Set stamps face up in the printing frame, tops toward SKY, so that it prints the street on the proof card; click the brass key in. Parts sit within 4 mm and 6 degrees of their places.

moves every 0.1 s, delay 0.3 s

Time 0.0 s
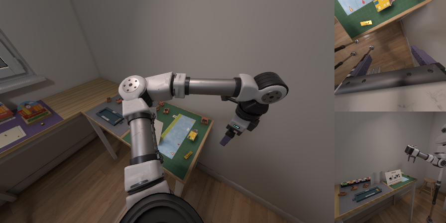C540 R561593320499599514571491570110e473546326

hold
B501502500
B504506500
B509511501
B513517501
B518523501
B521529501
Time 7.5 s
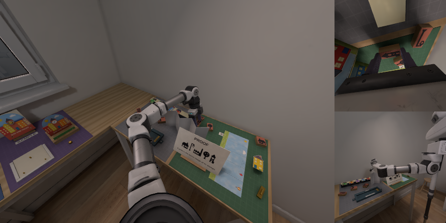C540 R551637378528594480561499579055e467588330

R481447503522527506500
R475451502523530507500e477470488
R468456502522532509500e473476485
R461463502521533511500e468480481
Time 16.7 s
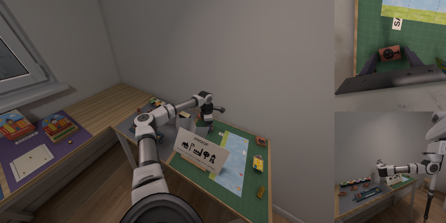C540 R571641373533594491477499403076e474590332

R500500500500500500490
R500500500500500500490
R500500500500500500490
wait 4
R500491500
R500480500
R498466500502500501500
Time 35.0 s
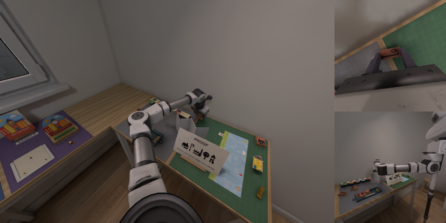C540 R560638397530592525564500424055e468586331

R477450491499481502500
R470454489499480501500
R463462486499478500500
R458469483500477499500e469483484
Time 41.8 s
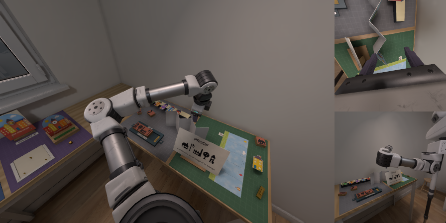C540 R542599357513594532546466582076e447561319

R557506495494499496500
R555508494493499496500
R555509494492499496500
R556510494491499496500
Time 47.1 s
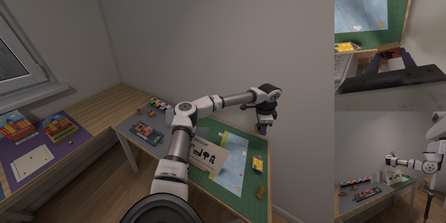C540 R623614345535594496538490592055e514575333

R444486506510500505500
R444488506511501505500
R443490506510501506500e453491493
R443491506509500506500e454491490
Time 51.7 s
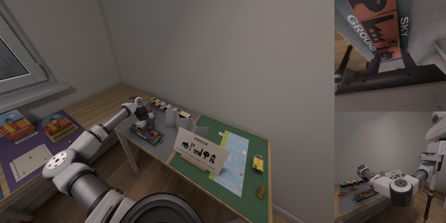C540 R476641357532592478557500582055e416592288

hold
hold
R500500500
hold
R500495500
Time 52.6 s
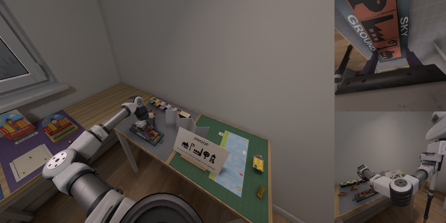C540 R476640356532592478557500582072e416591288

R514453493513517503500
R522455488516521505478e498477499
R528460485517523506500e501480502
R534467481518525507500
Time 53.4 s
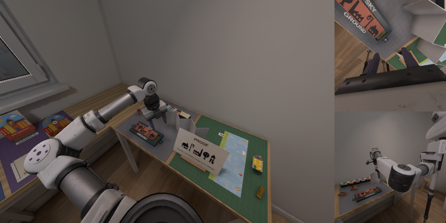C540 R490610349516599501589485544054e415576289

R546489474513533507500
R547492473510534507500e523488527
R548495473508534507500e527491531
R549497473507535506500
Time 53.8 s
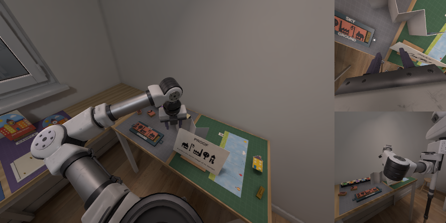C540 R508603338509598517600491499050e420568295

R549498472505535505500
R549500471503536504500
R549500471502536504500
R549501471501536504500
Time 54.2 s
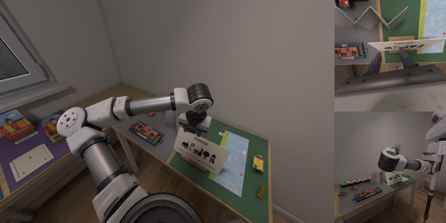C540 R528600326510596525587503450050e431562307

R549501470500536504500e550500530
R549503470499536503500
R549505470499535503500
R548507470499534504500
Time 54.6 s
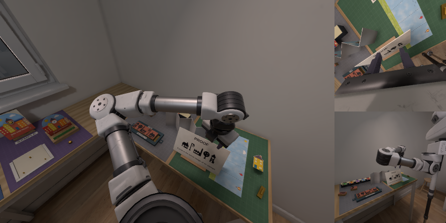C540 R548600314516597520550510414050e449559320

R547508469499533505500
R546512470499532505500
R545516471500531506500
R543521473500530506500e561511504
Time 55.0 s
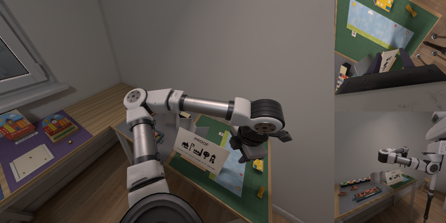C540 R568603301518598510501510401050e472559330

R541525474500528506500e560516500
R536532476499526506500e553518497
R531538480500525507500
R523541485500521506500
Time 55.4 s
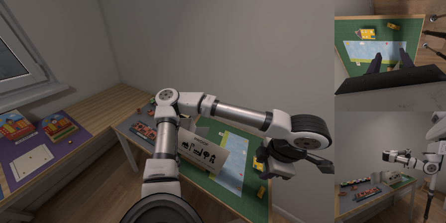C540 R586610289512599503457508410050e499561333

R515540491500517505500
R507533495500512503500
R503523498500507501500
R501514500500504500500
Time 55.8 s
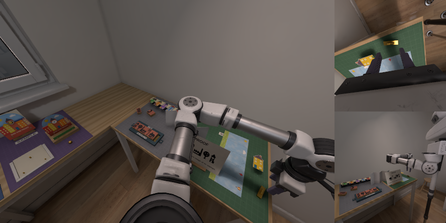C540 R598626281502600500430502429050e519568331

R500508500
hold
hold
hold
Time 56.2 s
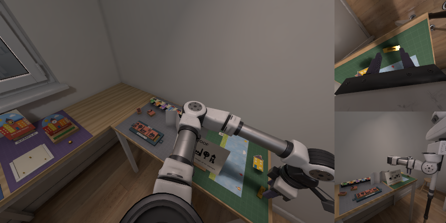C540 R599635280500600500423500437050e523573330

R499508499
R498515498
R498518498
R500514499500500500460
R500510500500500500460
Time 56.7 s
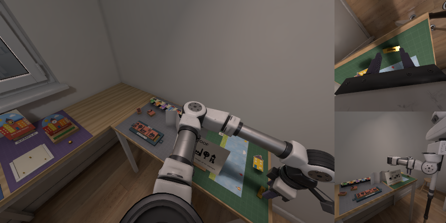C540 R599636280500600500423500437050e523574330

R500505500500500500460
hold
R500500500500500500460
R500500500500500500472
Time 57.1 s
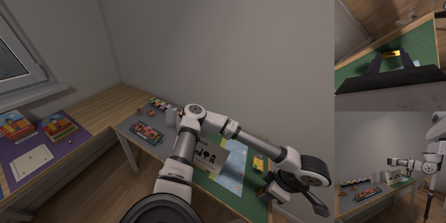C540 R599642279500600500423500437050e523577330

hold
hold
R500492500
R500482500
R499468501
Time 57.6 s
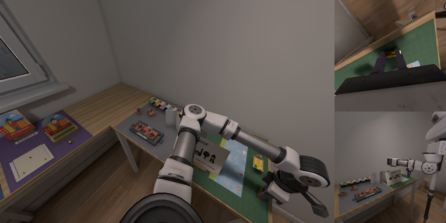C540 R599643279500600500423500437027e523577330

R496457503501499498500
R490450507502498496500e481478504
R484450511502498495500
R477454515502498494500
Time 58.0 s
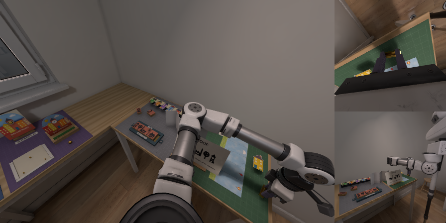C540 R598636279500600500423500437027e523574330

R471458519503498494500
R464465523504498494500
R460471526505497495500
R457478528505497496500
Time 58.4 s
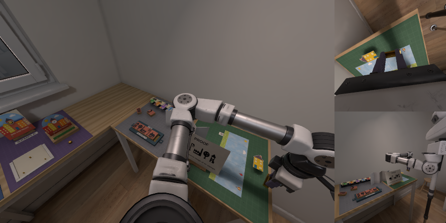C540 R592615284508600503425508435027e512564332

R455483529505497496500
R453488530505497497500e440506491
R453491531506496499500e442509489
R452494530505496500500e444512485
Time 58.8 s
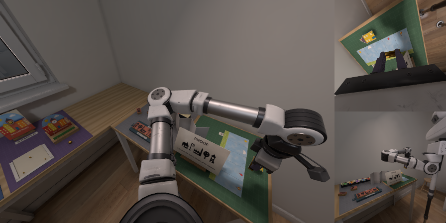C540 R577603294516598510428518433027e489560333

R451496530505496501500e444507479
R451498530504496503500e444494472
R451499530503497504500e447494469
R451500530501497504500e451501468
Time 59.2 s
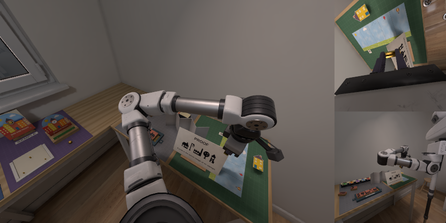C540 R557599307518597518432525431027e464564328

R450501530500496505500e455496465
R450503529499496505500e461494464
R451504528498496505500e468502469
R451506527496496505500e473508473
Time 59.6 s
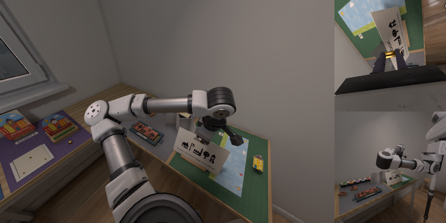C540 R537598320514597522434526429027e441564316

R451509528495497505500e476496470
R452513527495497504500e479495471
R453517526494497503500
R456523524494497502500
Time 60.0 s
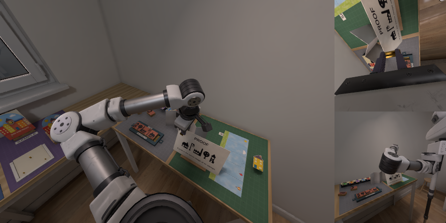C540 R517600332506598520437519425027e427564303

R459529523493497501500
R465536519494498501500
R470542516494498501500
R480543511495498500500
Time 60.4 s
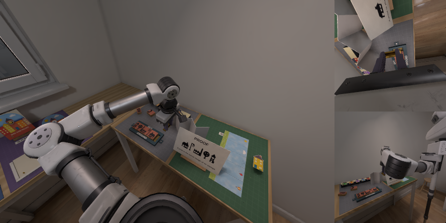C540 R497607343501599511440509421027e419566293

R488540506496498500500
R495530502
R498520501
R499511501500500500500
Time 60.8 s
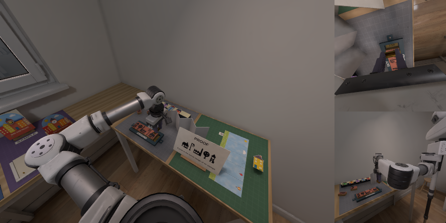C540 R485624350500600502442502419027e416575290

R500505500
R500501500
hold
hold
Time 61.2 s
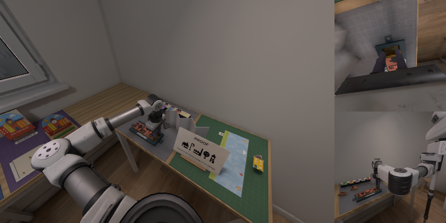C540 R483633351500600500443500418027e416579290

R500507500
R501513499
R501515499
R501512500
R500511500
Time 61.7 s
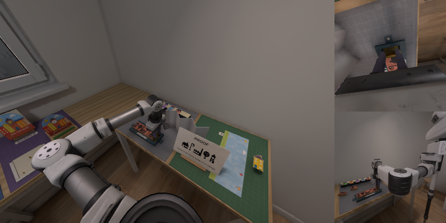C540 R483635351500600500443500418027e416580290

R500510500
R500509500
R500509500
R500511500
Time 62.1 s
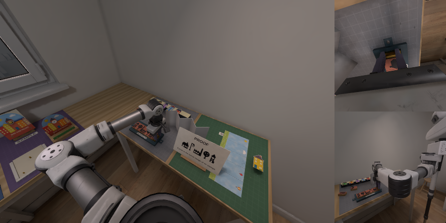C540 R484640351500600500443500418027e416583290

R500513500e500510499
R500514500
hold
hold
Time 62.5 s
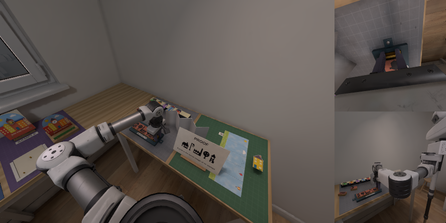C540 R483642352500600501443500418027e416583290

R500508500
R500503500
R500500500
R500499500
hold
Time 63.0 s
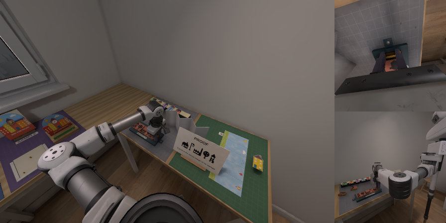C540 R483642352499600500443500418027e416584291

hold
R500499500500500500517
R500500500
hold
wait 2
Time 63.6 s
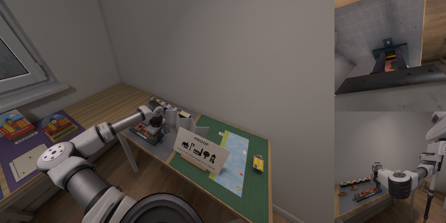C540 R484642351500600500443500418027e416584290

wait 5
R500493500
R500485500
R500475499504500500500
R500467498508500501500
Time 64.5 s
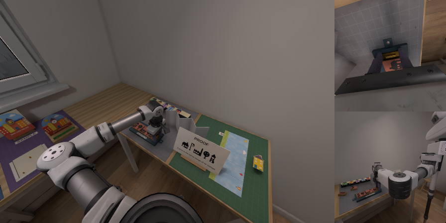C540 R484642351500600500443500418044e416584290

R501460497514500502500
R501457496518500502500
R500460496517500502500e491488481
R500467497513500501500e493492485
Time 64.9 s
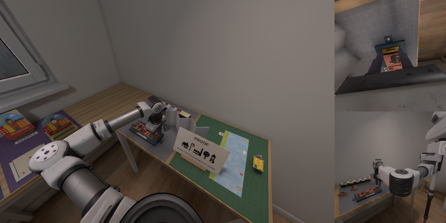C540 R483632351499600506443504418044e415579288

R501477498508500501500
R501486498504500501500
R500491498502500500500
hold
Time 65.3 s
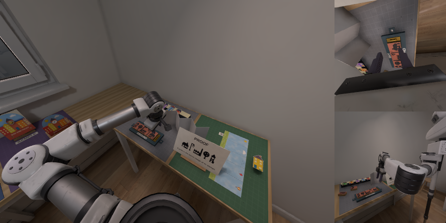C540 R484616349497596528442522421044e412573281

R500498500
hold
hold
hold
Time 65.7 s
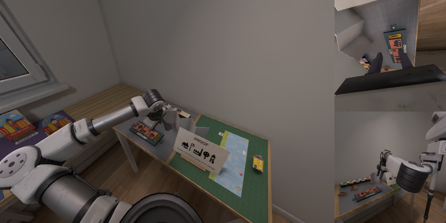C540 R484612348497595532442525422044e411571279

hold
hold
hold
hold
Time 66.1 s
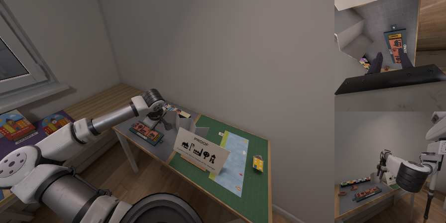C540 R484612349497595532442525422044e411571280

hold
hold
hold
hold
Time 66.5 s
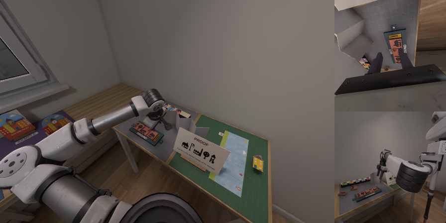C540 R484612349497595532442525422044e411571280

hold
hold
hold
hold
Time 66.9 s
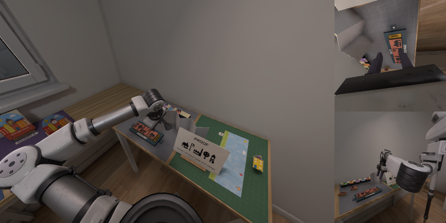C540 R484612349497595532442525422044e411571280

done
